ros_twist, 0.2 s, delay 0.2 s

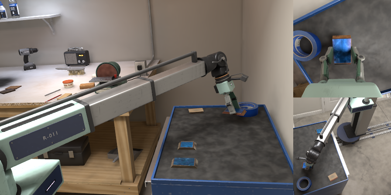R 744 708 73, 33 -12 -93, -34 -94 0, 52. Base. Camera 659 -605 590, -22 92 -32, 98 20 -9

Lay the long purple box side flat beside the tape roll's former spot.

twist: {linear: {x: -0.181, y: -0.084, z: 0.018}, angular: {x: 0.00, y: 0.00, z: 0.29}}
gripper: {position: 0.042}
cmd_vel: {linear: {x: 0.000, y: 0.000}, angular: {z: 0.00}}
